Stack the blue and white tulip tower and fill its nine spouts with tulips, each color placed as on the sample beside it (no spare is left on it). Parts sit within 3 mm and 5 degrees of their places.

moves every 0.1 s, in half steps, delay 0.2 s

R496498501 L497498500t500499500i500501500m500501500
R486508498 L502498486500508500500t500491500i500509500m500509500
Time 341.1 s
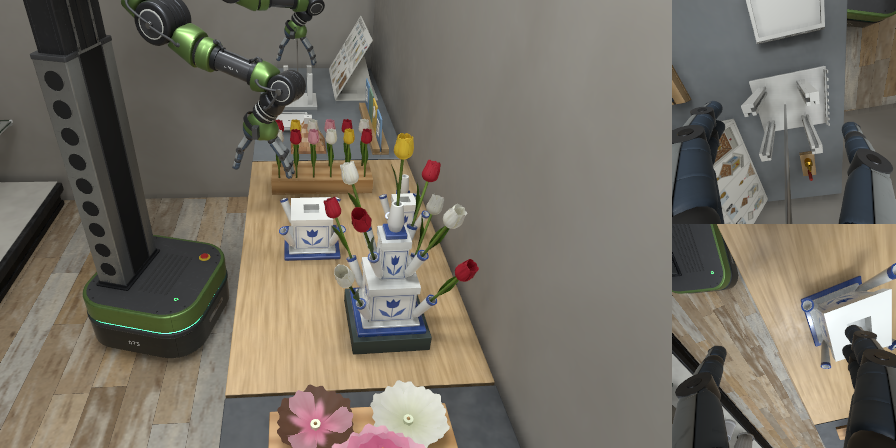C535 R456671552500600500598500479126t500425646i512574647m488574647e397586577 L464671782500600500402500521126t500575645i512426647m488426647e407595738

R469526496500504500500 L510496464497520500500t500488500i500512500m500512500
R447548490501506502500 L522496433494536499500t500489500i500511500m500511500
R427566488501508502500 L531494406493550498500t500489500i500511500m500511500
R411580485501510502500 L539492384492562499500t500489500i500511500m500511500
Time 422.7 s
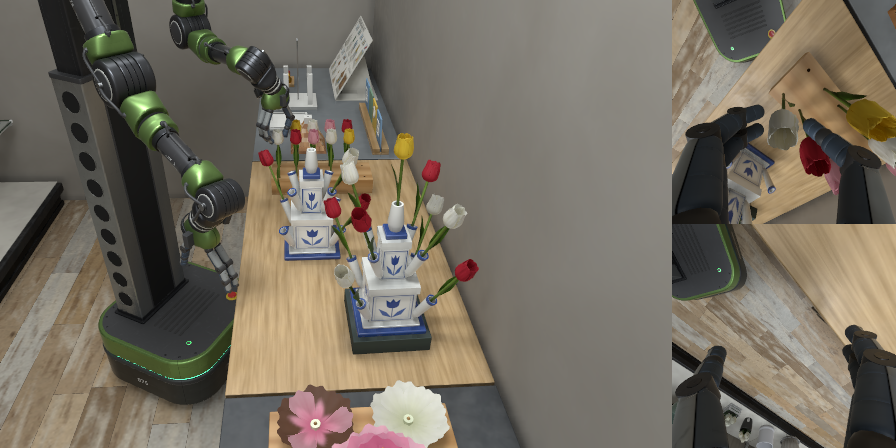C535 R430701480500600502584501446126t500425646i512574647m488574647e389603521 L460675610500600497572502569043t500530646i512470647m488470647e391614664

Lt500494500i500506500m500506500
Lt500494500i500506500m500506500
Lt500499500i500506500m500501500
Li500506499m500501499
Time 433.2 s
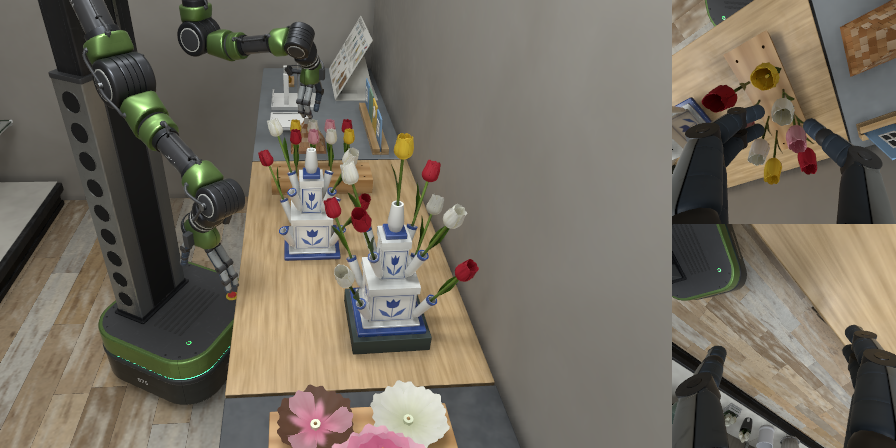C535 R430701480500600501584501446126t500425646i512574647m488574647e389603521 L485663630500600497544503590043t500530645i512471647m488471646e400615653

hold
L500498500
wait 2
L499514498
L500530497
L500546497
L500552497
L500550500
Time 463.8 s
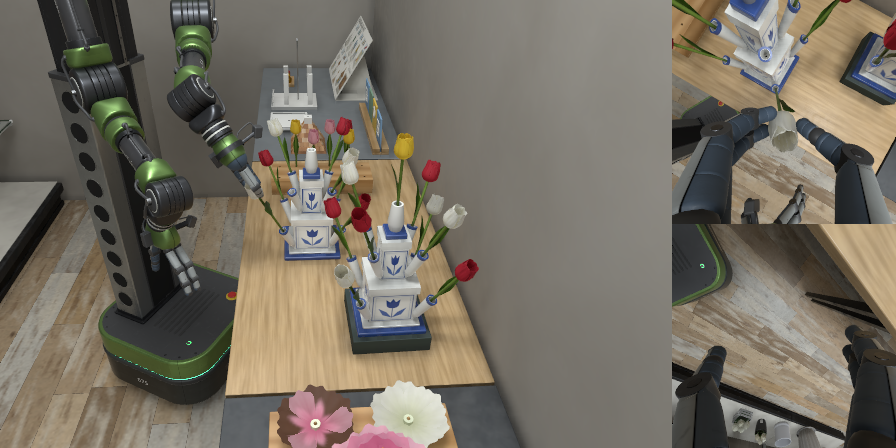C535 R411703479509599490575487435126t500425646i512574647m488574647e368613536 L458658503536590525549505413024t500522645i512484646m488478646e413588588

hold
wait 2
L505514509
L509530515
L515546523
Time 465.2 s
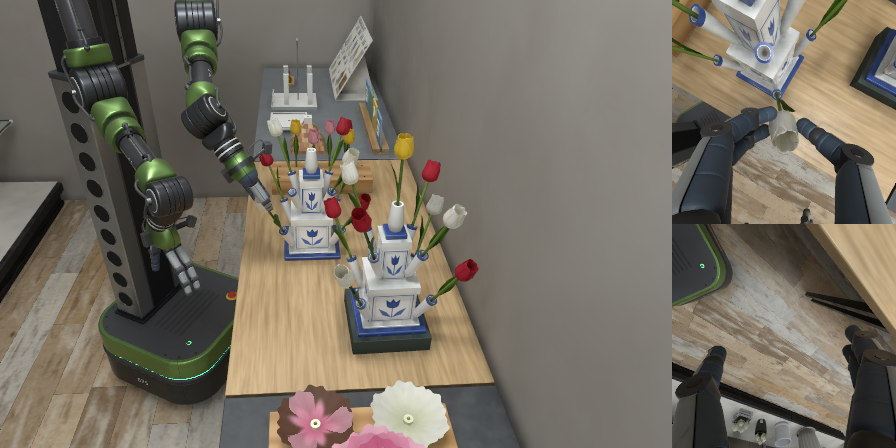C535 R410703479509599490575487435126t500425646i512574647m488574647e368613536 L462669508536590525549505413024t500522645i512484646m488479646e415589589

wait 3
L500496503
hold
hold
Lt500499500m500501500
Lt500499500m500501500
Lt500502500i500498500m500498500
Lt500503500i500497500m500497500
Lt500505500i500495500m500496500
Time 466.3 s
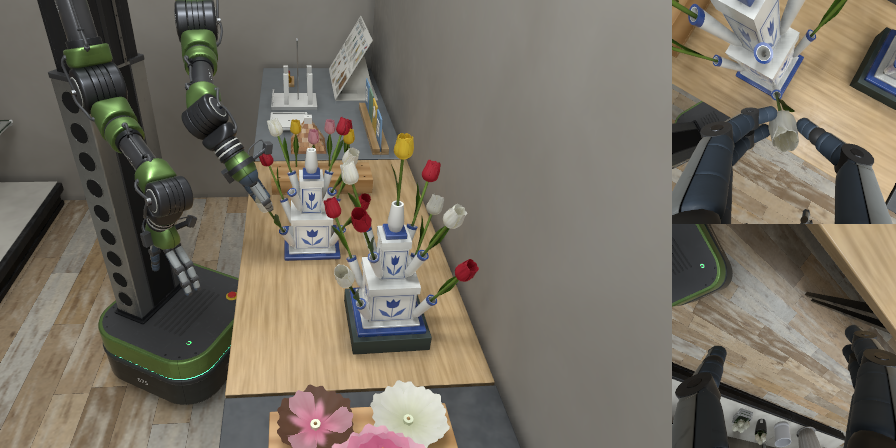C535 R410703479509599490575487435126t500425646i512574647m488574647e368613536 L462669508536590525549505413024t500522645i512484646m488478647e415589589

Lt500507500i500489500m500493500
Lt500505500i500490500m500495500
Li500492500
hold
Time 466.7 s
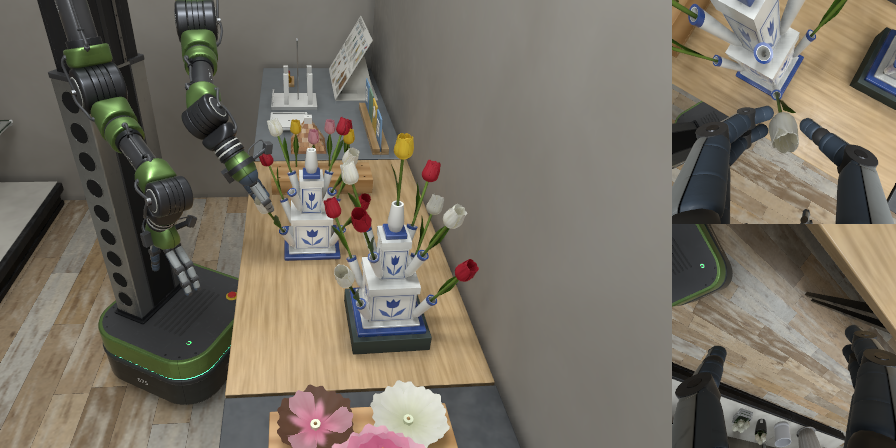C535 R410703479509599490575487435126t500425646i512574647m488574647e368613536 L462669508536590525549505413037t500529645i512476646m488473647e415589589

hold
L496490501
L491474495
L486454488
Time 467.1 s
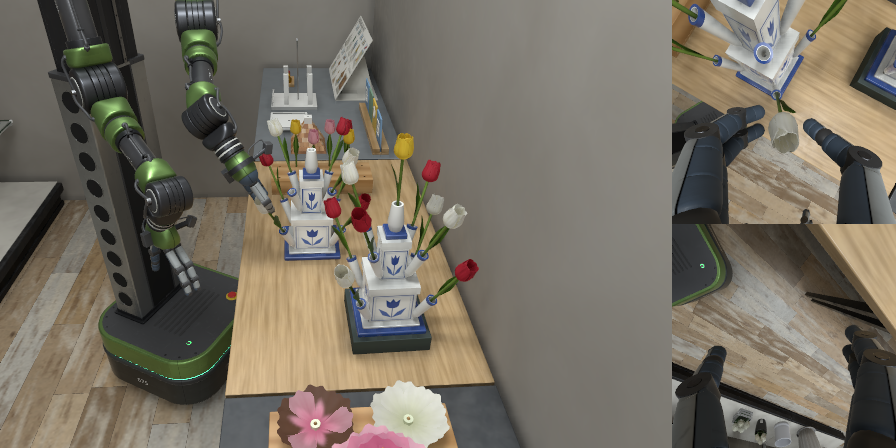C535 R410703479509599490575487435126t500425646i512574647m488574647e368613536 L462669508536590525549505413042t500530645i512471646m488471647e415589589

L481434482500498500500
L496422495498488501500
L525418523497470502500
L557422557494454502500
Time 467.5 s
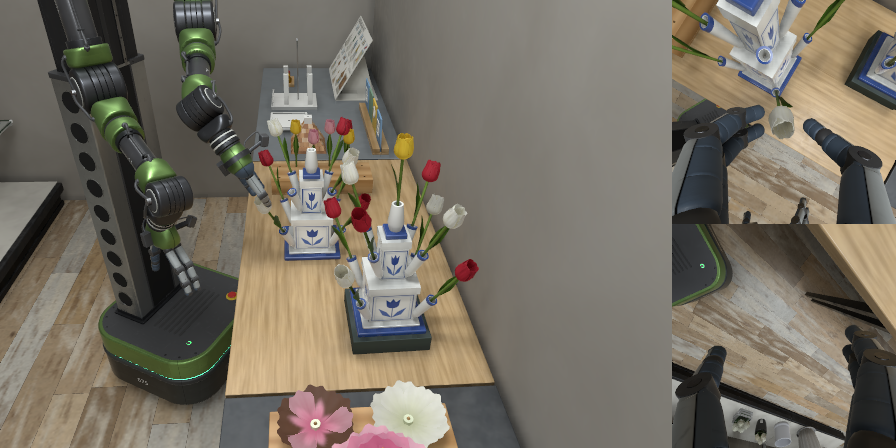C535 R410703479509599490575487435126t500425646i512574647m488574647e368613536 L460660505536590525550504414042t500530645i512471646m488471647e414589589

L579430583494442502500
L590436597491438502500
L592440603491438502500
L590440605492438499500
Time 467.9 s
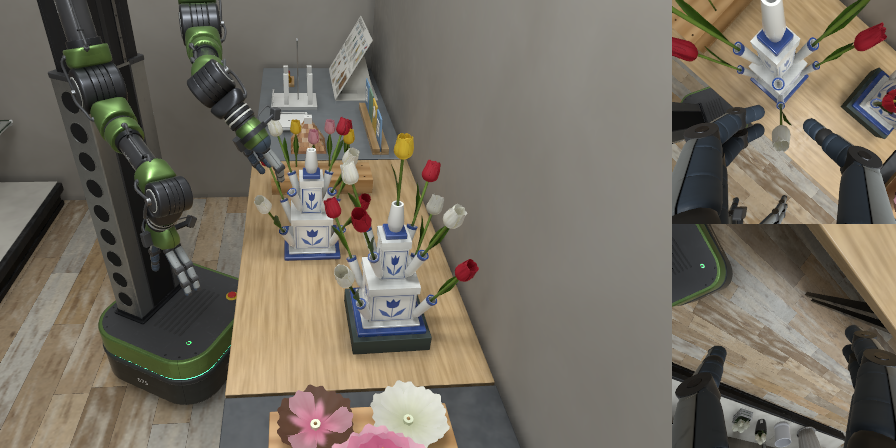C535 R411703479509599490575487435126t500425646i512574647m488574647e368613536 L470648515526592530572502431042t500530645i512471646m488471647e418592594

L589440606490440497500
L586438608491440495500
L584440609491442495500
L582446613491444495500
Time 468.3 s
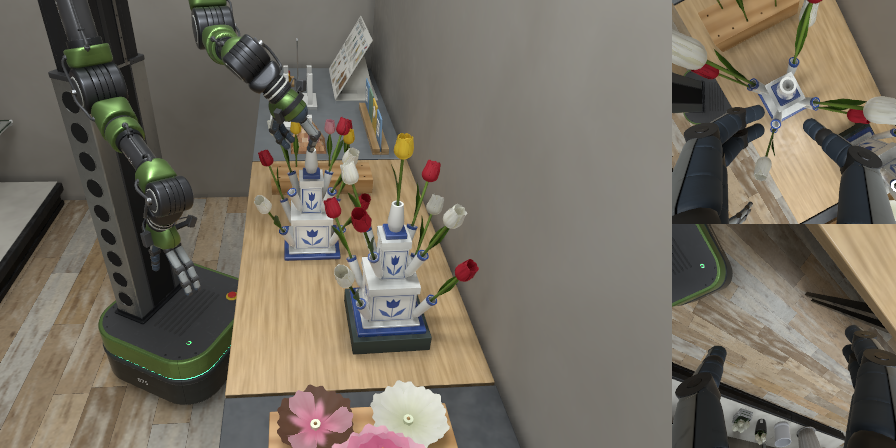C535 R411703479509599490575487435126t500425646i512574647m488574647e368613536 L485639532516593532591499459042t500530645i512471646m488471647e424595600

L580450617488444494500
L575462624488444494500
L570474630489444496500
L564490635489444499500
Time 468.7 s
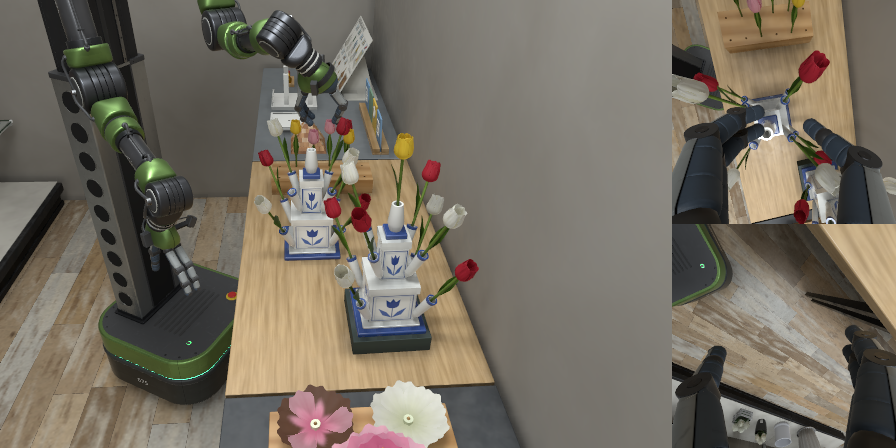C535 R411703479509599490575487435126t500425646i512574647m488574647e368613536 L498631550509595530599494489042t500530645i512471646m488471647e430598607

L554506640489444499500
L546524641487444500500
L537538640487444500500
L529548639487444500500
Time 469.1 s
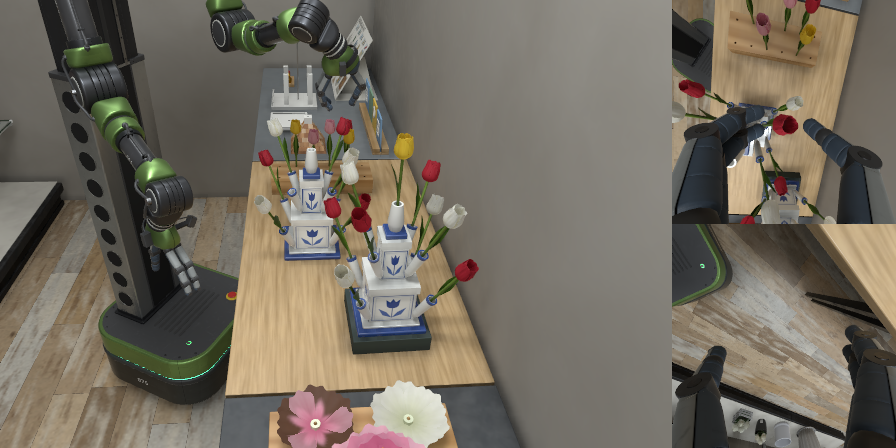C535 R411703479509599490575487435126t500425646i512574647m488574647e368613536 L508631571501597524598494521042t500530645i512471646m488471647e434601616

L522554637487444500500
L518558638486444498500
L514560636485444497500
L509564637484442495500
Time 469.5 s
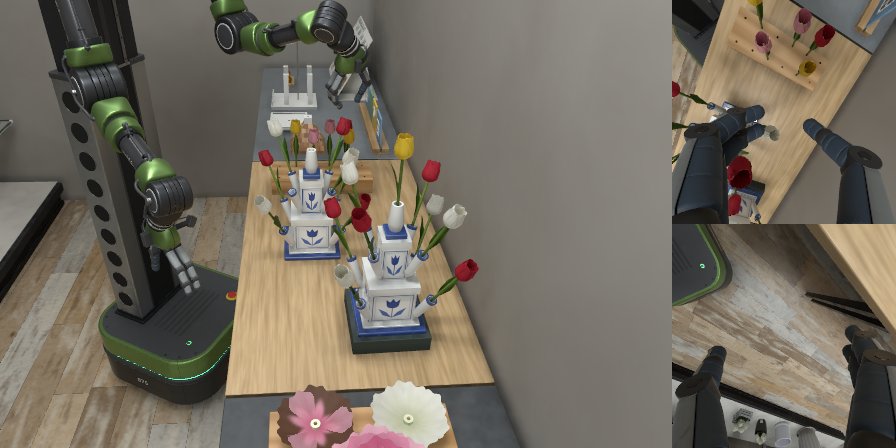C535 R411703479509599490575487435126t500425646i512574647m488574647e368613536 L512640593494599516586497551042t500530645i512471646m488471647e433606627

L505564638484442492500
L501566633485442491500
L497566628486446488500
L496566609489452489500
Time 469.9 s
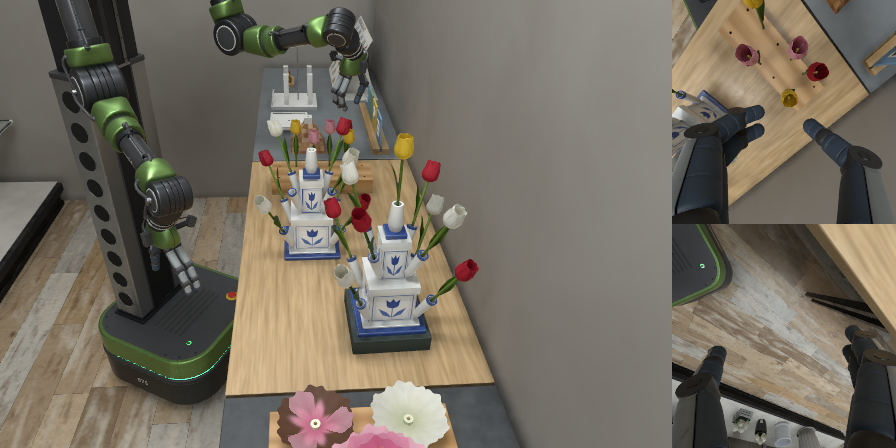C535 R411703479509599490575487435126t500425646i512574647m488574647e368613536 L514650615494600504565500576042t500530645i512471646m488471647e429610638

L493566583491464492500
L495554552495476494500
L496534528498488497500
hold
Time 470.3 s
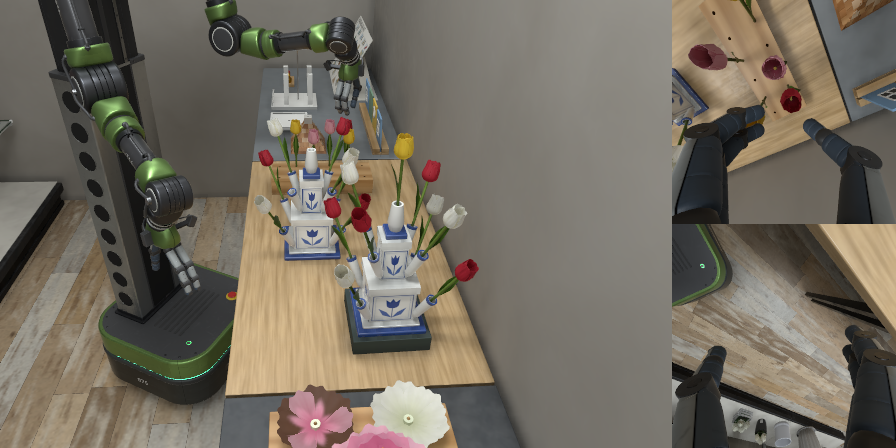C535 R411703479509599490575487435126t500425646i512574647m488574647e368613535 L513661629499600498547503588042t500530645i512471646m488471647e424612644

L498504504
hold
hold
hold
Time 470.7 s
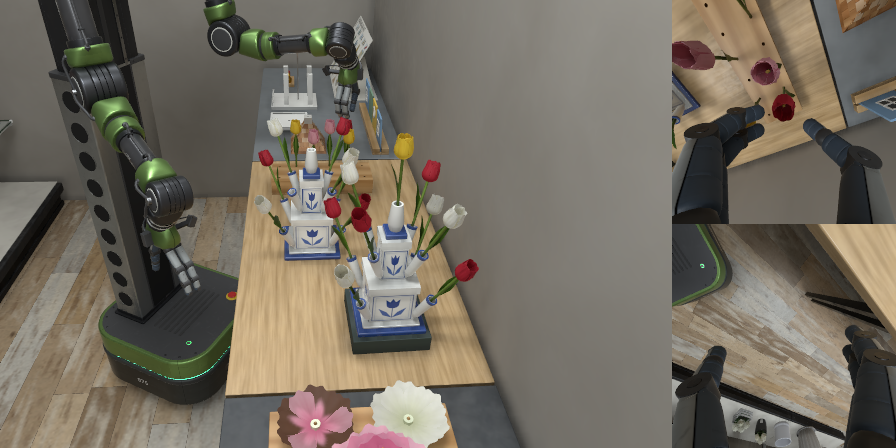C535 R411703479509599490575487435126t500425646i512574647m488574647e368613535 L513663631500600497545502589042t500530645i512471646m488471647e424612645

hold
hold
hold
L497500500
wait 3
L497514502
L494530502500498500500
L494546502
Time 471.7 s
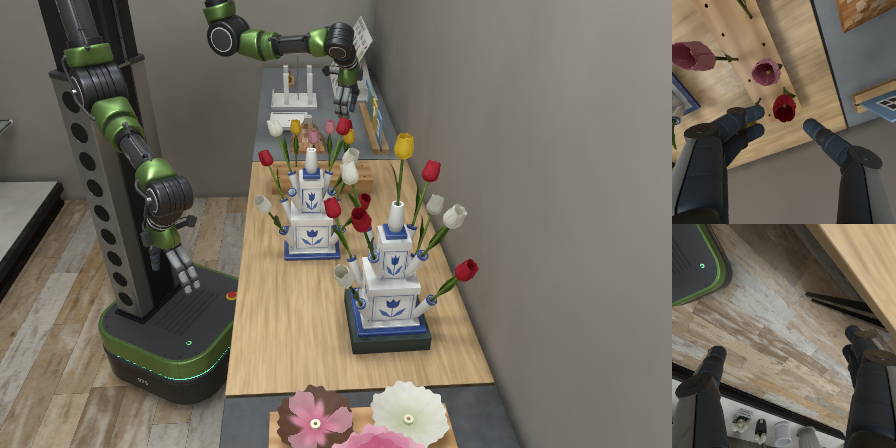C535 R411703479509599490575487435126t500425646i512574647m488574647e368613535 L513663630500600497545502589042t500530645i512471646m488471647e424612645

L494552502
L497550502
L497544502
L498530501
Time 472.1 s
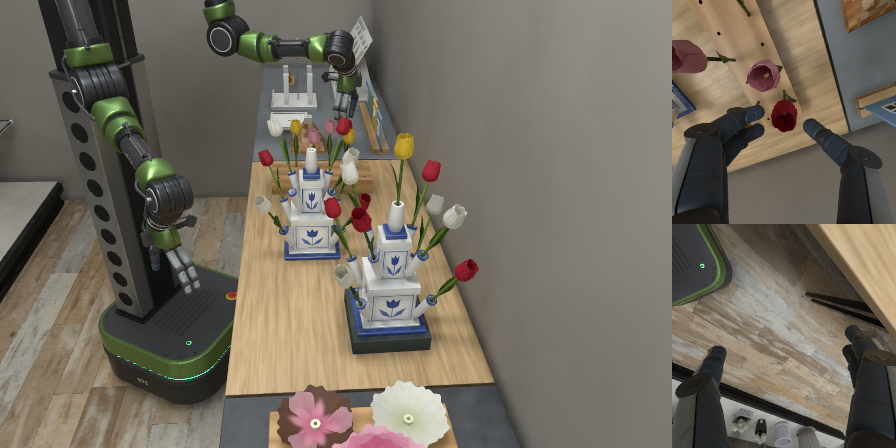C535 R411703479509599490575487435126t500425646i512574647m488574647e368613535 L512670631500600497544502590042t500530645i512471646m488471647e423612645

hold
L498504501
hold
hold
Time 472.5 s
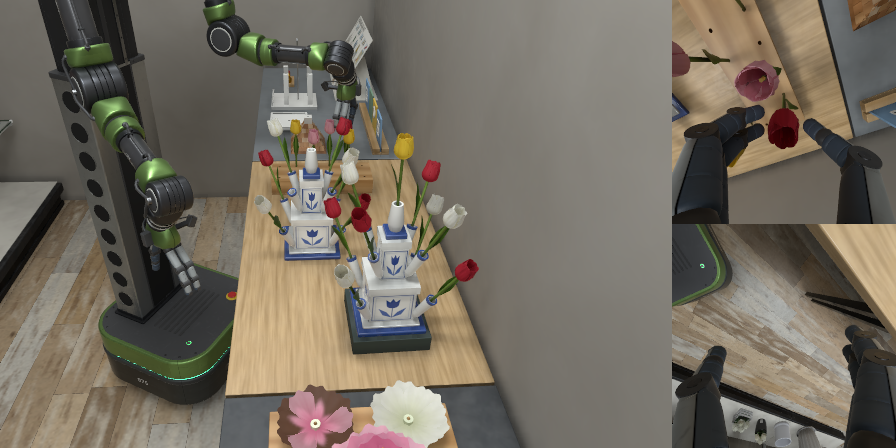C535 R411703479509599490575487435126t500425646i512574647m488574647e368613535 L512675631500600497544502590042t500530645i512471646m488471647e423612645

Lt500495500i500504500m500505500
hold
Lt500495500i500504500m500505500
Lt500495500i500504500m500505500
Lt500495500i500504500m500505500
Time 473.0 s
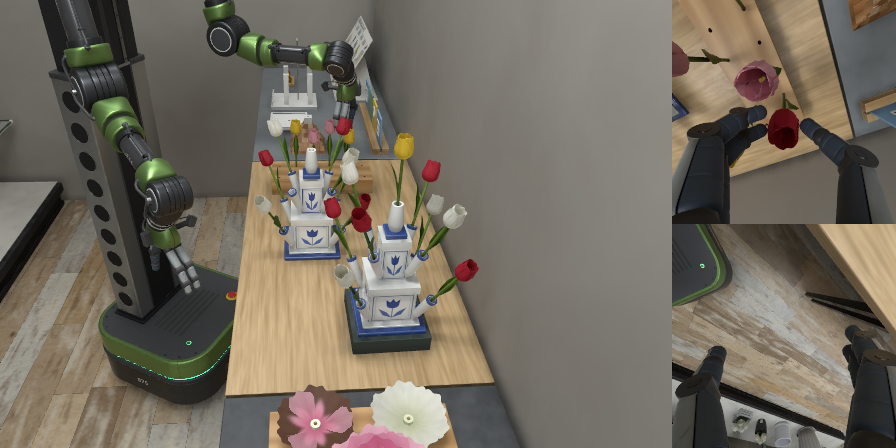C535 R411703479509599490575487435126t500425646i512574647m488574647e368613535 L512675631500600497544502590034t500526645i512474646m488475647e423612645

Lt500495500i500504500m500505500
Lt500501500i500504501m500500499
Li500504501
Li500505500m500500499
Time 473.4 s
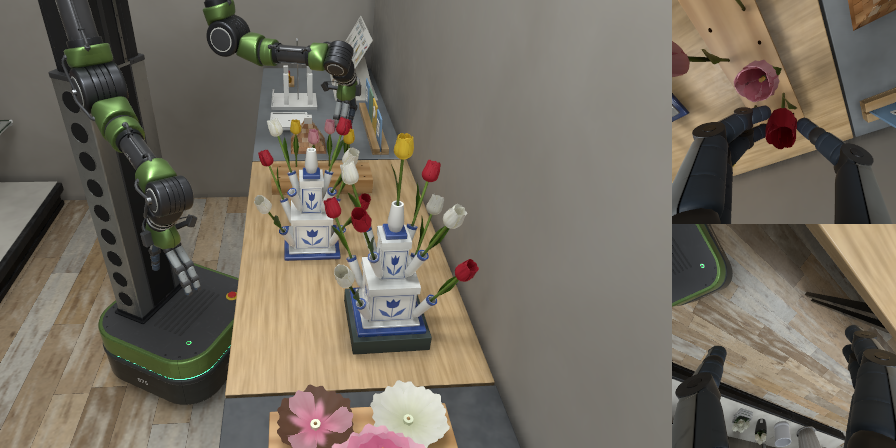C535 R411703479509599490575487435126t500425646i512574647m488574647e368613535 L512675631500600497544502590028t500523646i512479646m488477647e423612645

Li500506500
Li500506500
Lt500496499i500502499m500501500
L498490501i500501499m500502500
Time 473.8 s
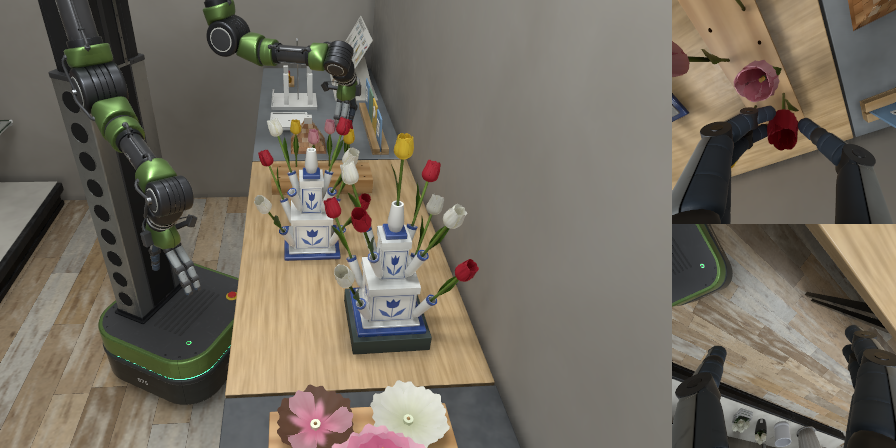C535 R411703479509599490575487435126t500425646i512574647m488574647e368613535 L512675631500600497544502590027t500524646i512484647m488477646e423612645

L498474501t500496499
L498454501m500503500
L498436501
L502422499500502497500i500501500
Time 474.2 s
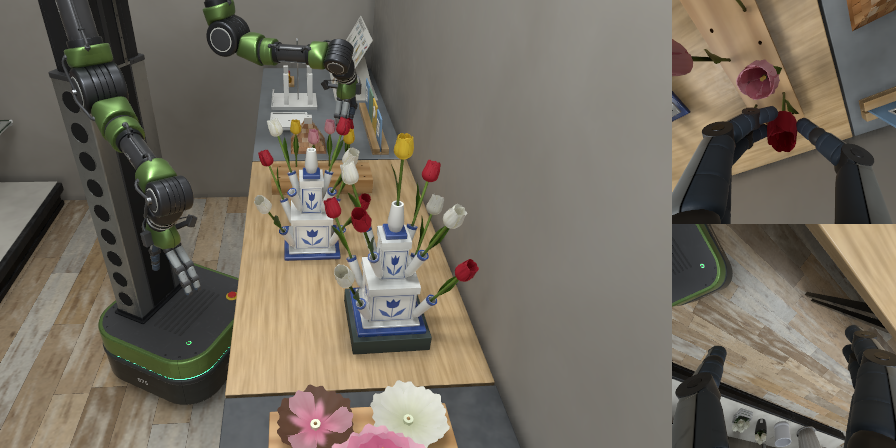C535 R411703479509599490575487435126t500425646i512574647m488574647e368613535 L512672631500600497544502590024t500522645i512485646m488477647e423612645

L505414494502504496500m500503499
L517406479506512495500
L531400461510520493500
L541396441514530489500
